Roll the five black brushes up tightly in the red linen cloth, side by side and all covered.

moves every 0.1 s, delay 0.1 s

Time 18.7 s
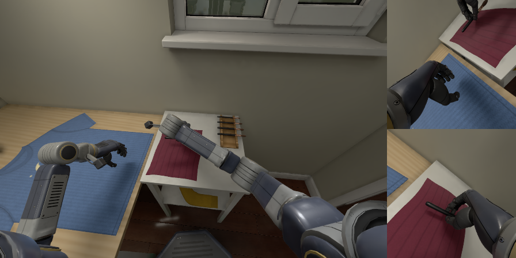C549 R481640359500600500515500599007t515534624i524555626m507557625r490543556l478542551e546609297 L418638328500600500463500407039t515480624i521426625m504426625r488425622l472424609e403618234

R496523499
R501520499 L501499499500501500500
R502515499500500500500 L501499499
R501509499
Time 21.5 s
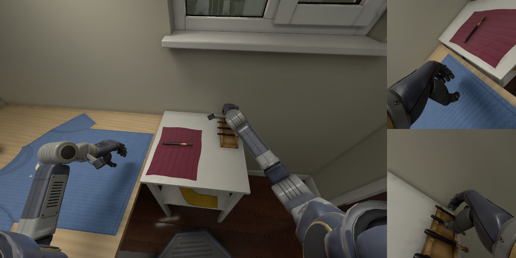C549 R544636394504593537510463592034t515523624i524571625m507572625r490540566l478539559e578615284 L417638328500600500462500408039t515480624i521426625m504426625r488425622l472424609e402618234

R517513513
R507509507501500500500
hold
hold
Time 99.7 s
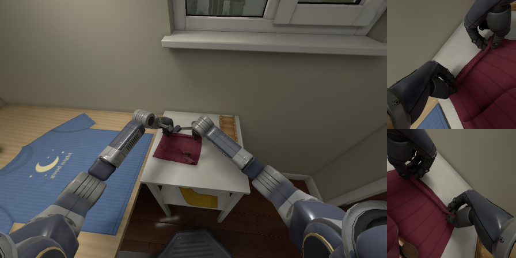C549 R503650369500600500491500600005t515537625i524557626m506556625r490540566l479539560e564614291 L466650375500600500458500409006t515464625i521443626m504444626r487446621l472442609e418609283

R501501496t500507500i499492498m500494500 L498501496t500492500i499507499m500506500r500505500l500505500
R501502496t500507499m500494499 L498502496t500493499i499508498m500506499l500505500
R501502496t500509497i498493498m499495498 L498502496t501489496i499509497
Rt501520493i496489496m499490495r500500497l500500498 Lt502479493i499513495m501507497
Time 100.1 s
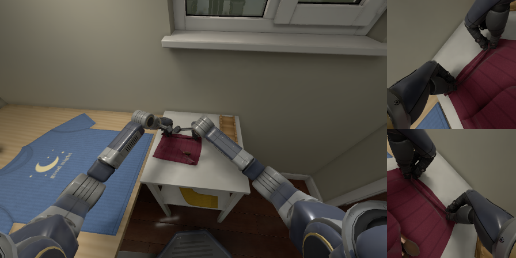C549 R503649368499600501491499600000t515539626i525552626m507552627r490540566l479539560e564615290 L465650374500600500458500409000t515460626i521446627m504449626r487452622l472448609e418609282

Rt502528489i495485494m498487493 Lt502471489i498517493m501508496
Rt502529489m498486493r500500497l501500497 Lt502471489m501508496
Rr500500497
Rr500500497l501501497
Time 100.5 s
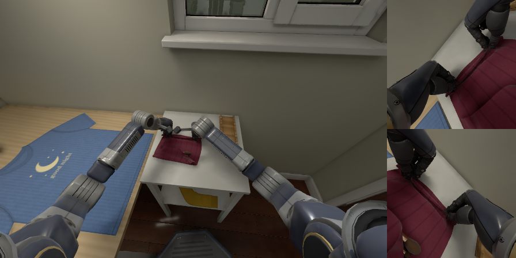C549 R503650368500600501491499600000t516540626i526550626m505549626r490540564l479539558e564615290 L465650373500600500458500409000t516458626i523447627m504452626r487453622l472451609e418610282

Rt501528489r500500497
R501499498r500500497l500500498 L498499498
R501491493r500501497l500500498 L497490495
R500482488l500500498 L496481491e491496498
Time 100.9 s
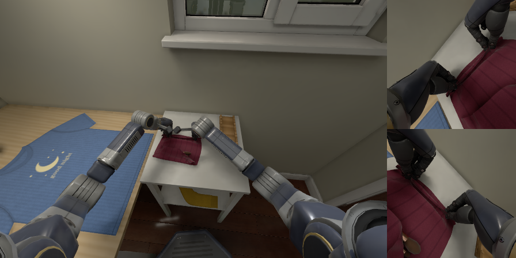C549 R503649367500600500491500600000t517541626i527550626m507550626r490540560l479540554e564615290 L465650373500600500458500409000t517458626i524447627m504452626r487453622l472451609e418610281

R499476483r500501498l500501498 L495475485
R498474479 L494473479
R497475475r499501499l500501499 L494474474
R497477471l500501499e501499500 L493477472
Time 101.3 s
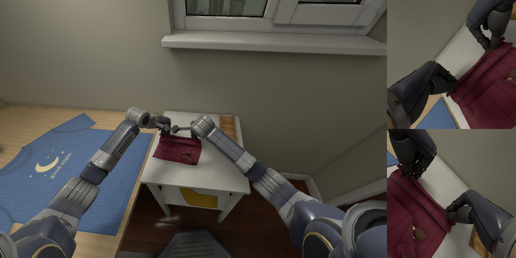C549 R502640360499600500491499600000t517541626i527550626m507550626r490541557l479541552e565615289 L464640367500600500458500409000t516457626i524446627m504452626r487453622l472451609e414610279

R496481469r500501499e501500499 L493482469
R496486467r500501499 L493487467
R495493465r500501499 L492493466
R495499465 L492499465
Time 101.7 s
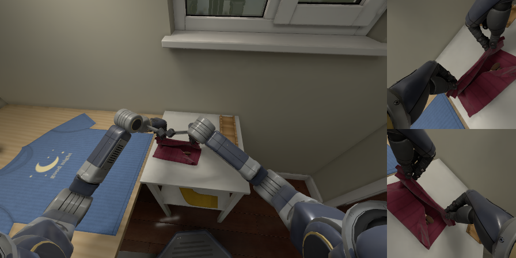C549 R500632347499600501491499600000t517541626i527550626m507550626r490542556l478542551e565617288 L462633354500600500458500409000t516457626i524446627m504452626r487453622l472451609e411613271

R495506467 L492506467e499514471
R496512470 L493511471
R497516475 L494515476
R498518480e502509483 L495517480
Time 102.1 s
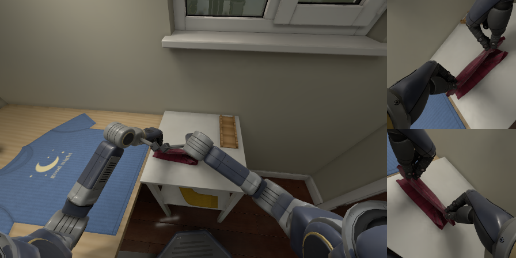C549 R497634333500600501491499600000t517541626i527550626m507550626r490543556l478542551e564621281 L459635340500600500458500409000t516457626i524446627m504452626r487453622l472451609e411620258

R498519484 L496518484
R499519487 L496519488
R500518491 L497517492
R501516495 L498514495
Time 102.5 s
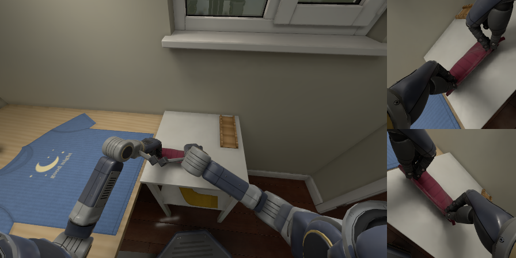C549 R496643326500600500491500600000t517541626i527550626m507550626r490543556l478542551e564626273 L458643333500600500458500409000t516457626i524446627m504452626r487453622l472451609e417626247

R500515496 L497514496
R501513496 L497513496
R501508497 L498507498
hold
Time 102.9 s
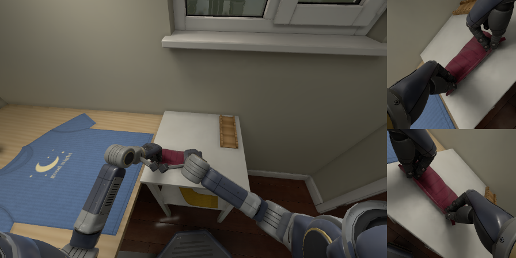C549 R495649324500600500491500600000t517541626i527550626m507550626r490543556l478542551e564628267 L458649331500600500458500409000t516457626i524446627m504452626r487453622l472451609e422628241

hold
hold
hold
hold
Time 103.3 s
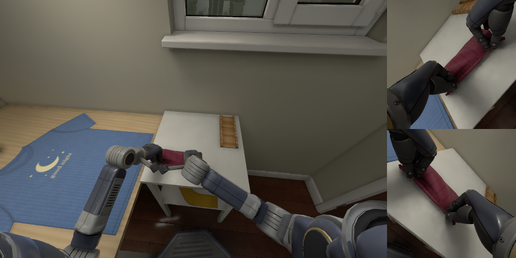C549 R495649324500600500491500600000t517541626i527550626m507550626r490543556l478542551e564628267 L458650331500600500458500409000t516457626i524446627m504452626r487453622l472451609e422629241

hold
hold
hold
hold
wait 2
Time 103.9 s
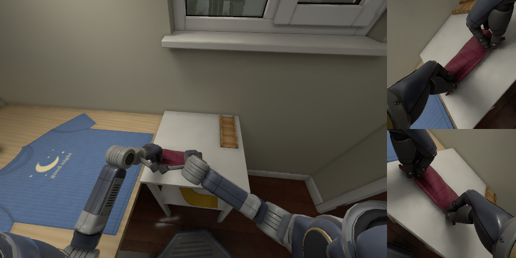C549 R495649324500600500491500600000t517541626i527550626m507550626r490543556l478542551e564628267 L458649331500600500458500409000t516457626i524446627m504452626r487453622l472451609e422629241

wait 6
Rt501526490i494488495m498489494r500500501 L498501499t501477491i496517494m501506497r500499500
R501502498t499514494i496496498m499497496r500498502l500500502 L497501498t500489495i497508496m500499498r500494500l499495500
R501502497t498498498i498507501m499507499r500498506l501497504 L497501497t499504498i497498498m500490500r500490500l500490500
R501501495t498492498i498510500m499511499l501498507 L496501496t498510499i496492499m500488500r500488500l500488500
R501501492t499491499i498511499m500511501 L495501492t499511499i498489500m500488501
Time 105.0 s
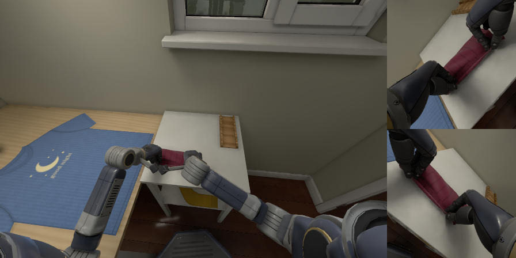C549 R495650324499600500491500600000t516541625i525552626m506551625r490541559l478541553e564628266 L458650330500600500458500409000t516458625i523446627m504449625r487448622l472446609e423629240

R501502489i498511498r500500502l500500504 L496501489i498492499m500495500r500495500l501495500
R500502486t500497500i499507497m500501500r500500502 L496501487t500503500i498496499m500498500e513504486
R499501485r500500502e500502493 L496501485t500499500
R499501484t500501500i500500499r500500502e500502493 L496500484i500498499r500502500l500502500
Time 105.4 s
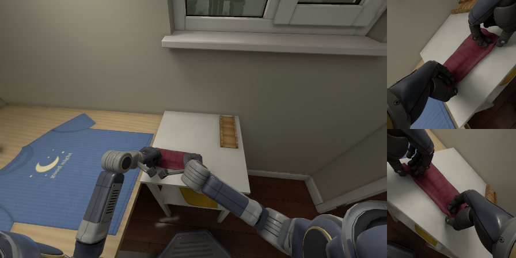C549 R495650320500600500491499600016t515532624i523564624m506562625r490540563l479539559e564630262 L456650327500600500458500409016t515468624i520436625m504439625r487439622l473437609e428631235

R499500485t500503500i500505501r500500502e498502490 L496500485t501493498i501503499m500502499r500504500l500504500e514502486
R498500486t501510497i500500501m500496498r499500500l500500499e497502489 L497499487t501487496i501507499m500504499e495497488
R498500488t502517494i500495500m500492497r500500497l501500497 L498500488t502481493i500510498m500505498e487496489
R499500493t502518493i499492499m500492497 L499501492i500508498e492498493
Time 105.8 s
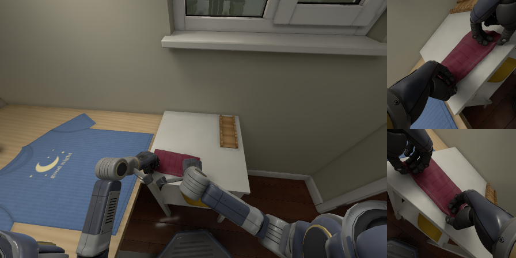C549 R494650313500600500491500600013t515536624i523568624m506560624r490540565l478539559e563631258 L454650321500600500458500409007t516461622i521439624m504440624r487442622l473440609e433631229

Ri499494499m499494498r500500497l501501497 Lt501493498i500504499r500501500
Rt500507497i500496499r500500497l501500498 Lt500498499i500502499m500501500
Rt500504499i500498500m500496499l500500498 Lt500500501i500501500m500500501l500501500
Rt499501500i500499500m500497499r500501497l500500498 Lt500503502r500501500
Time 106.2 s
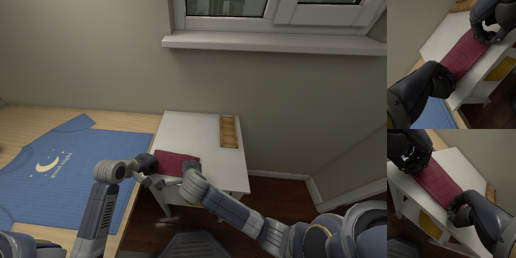C549 R494650312500600500491500600000t517548620i523561624m505555623r490540561l479540555e563631257 L454650319500600500458500409000t516454621i521441624m504443624r487443622l473441609e431631227

Rt499499501i500501500m500498500l500500498 Lt500505502i500500501m500499501l500501500
R500500499t498497502i500502500m500499500r500501497l500501498 Lm500500501r500502500l500502500
Rt498495503i500502501m500500501r500501498 Lt499504501i500499501
Rt498494502i500502501m500501500r500501500
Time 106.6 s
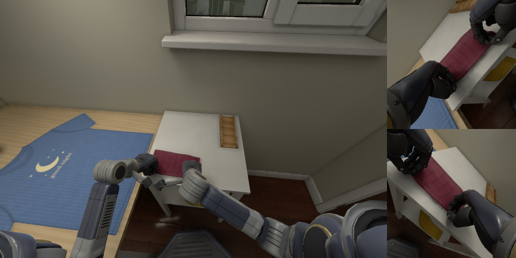C549 R494650312500600500491500600000t517547620i523561624m506555624r490541558l479540553e563631257 L454650319500600500458500409001t516458622i521442624m504443625r487444622l473442609e431631227

Rr500500502l500500501 Lt500502501
Rt500497501m500500501r500500503l500500502 Li500499500r500501500l500501500
R501501499t500498501i501502501m501500501r500499503l501499503 Lt500501501
Rt500498501i501501501m501501501l500500502 Lt500501500m500499500r501500500l500499500
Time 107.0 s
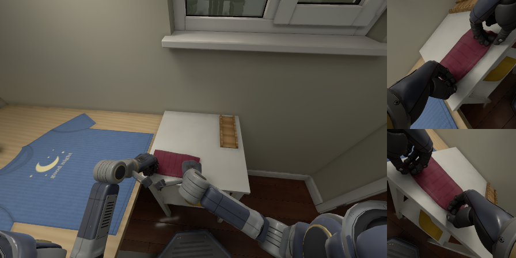C549 R494650312500600500491500600004t515541623i523563625m506556624r490541559l478541553e563631257 L454650319500600500458500409005t515462624i521441625m504443625r487446622l472444609e431631227

R500500499t500496501m500504501r500499503l501499502 Lt500503500i500498500m500497500r500496500l500496500e494498500
Rt500493501i500500501m500506501r500499505l500499504 L500499499t500506500i500497500m500495500r500492500l500493500
Rt500493500i500499500m500506500 Li500497501r500492500l500493500
Rm500505500l500500502 Ll500495500
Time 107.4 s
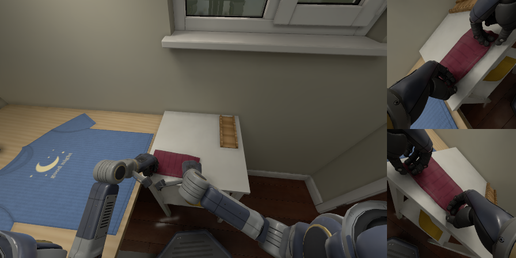C549 R494650312500600500491500600009t515536624i524563625m506558625r490540563l479539557e563631257 L454650319500600500458500409010t515465624i521439625m504440625r487442622l472440609e429630227

Rl500500501 Lt500502500
Rt500499500m500501500 Le496499500
hold
R501499499 L501499499e491498501
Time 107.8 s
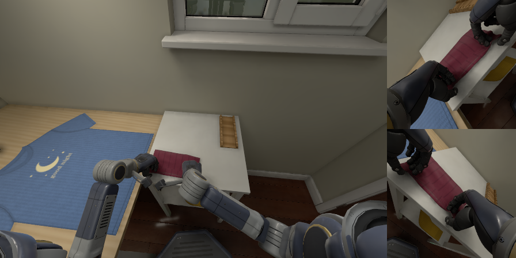C549 R494650312500600500491500600016t515532624i524562625m506563625r490540566l478539559e563631257 L454650319500600500458500409015t515468624i521438625m504438625r488437622l472435609e429630227

R501498499 L501497499e489497502
R500494499 L500493500e494499504
R500488499 L500488499
R500482500 L499482500
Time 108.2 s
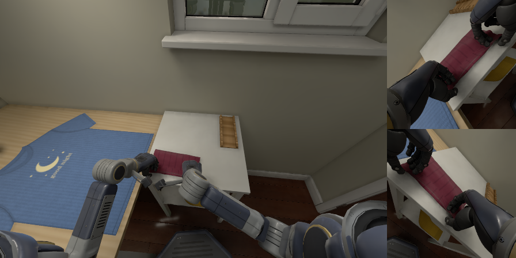C549 R494649312500600500491500600016t515531624i524562625m506563625r490540566l478539559e563631258 L454648319500600500458500409016t515469624i521438626m504438625r488437622l472435609e426629228

R498478502 L497476503
R492480506504502499500 L490478509500502500500
R485488512510506499500 L479484519500504500500
R480496516514508499500 L472488527500505500500
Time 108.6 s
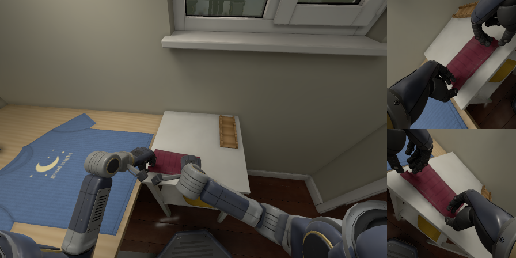C549 R493641313500600501492499600016t515531624i524562625m506563625r490540566l478539559e561628269 L452640320500600500457500410016t515469624i521438626m504438625r488437622l472435609e421629235

R477499518515508500500 L470490530500505500500
R477500519516508500500 L469491531501505500500
R478501519516508500500 L469491530501506500500e473477523
R477502519515508500500 L470491530501506500500e476476523
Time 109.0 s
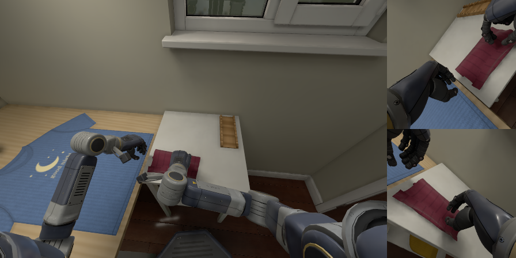C549 R483640322503597524505475597016t515531624i524562625m506563625r490540566l478539559e554625278 L439635334500600500450499414016t515469624i521438626m504438625r488437622l472435609e406620247

R477502520515508499500 L469492530500505500500
R482501515512506499500 L476494523500504500500
L490496510
R501499500502500501500
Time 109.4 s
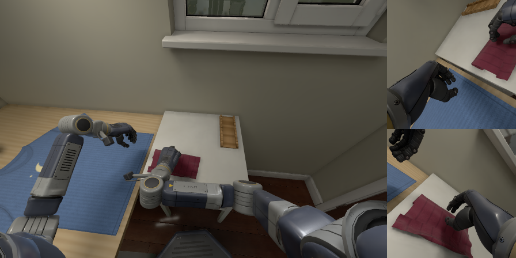C549 R474640331508590542514457589016t515531624i524562625m506563625r490540566l478539559e543620284 L427632346500600499443499418016t515469624i521438626m504438625r488437622l472435609e398610257

hold
hold
hold
hold
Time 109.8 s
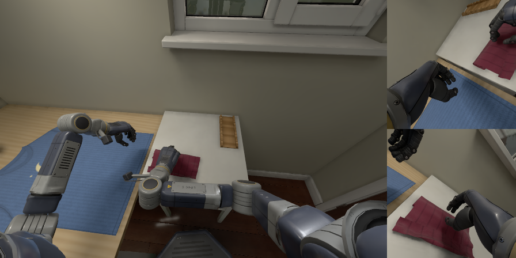C549 R473640332508589545515454587016t515531624i524562625m506563625r490540566l478539559e543620284 L425631347500600500442500418016t515469624i521438626m504438625r488437622l472435609e397610257

R500499499 L500501499
L501501499
hold
hold
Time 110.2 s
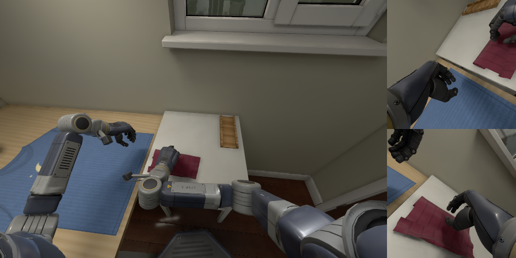C549 R473640331508589545515454588016t515531624i524562625m506563625r490540566l478539559e543620284 L425632347500600500443500418016t515469624i521438626m504438625r488437622l472435609e398610257

hold
Rt504501500i501505501m500501501
Rt527512497i503526501m500513505r500499505l501500501
Rt545531485i503556491m500545504r498509534l500499513
Rt544547469i502562481m499571489r493550554l492521540
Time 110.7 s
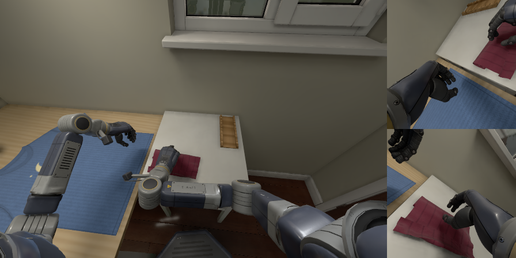C549 R473640331508589545515454588023t533537623i526579627m506572629r490539570l479539560e543620284 L425632347500600500443500418016t515469624i521438626m504438625r488437622l472435609e398610257

Rt520554458i500551472m498566478r493594531l480565537
Rt496544464i499526480m498543475r494593495l480581509
Rt491524479i500511489r498555477l486557487
Rt493510492i500504495m500508492l499524484
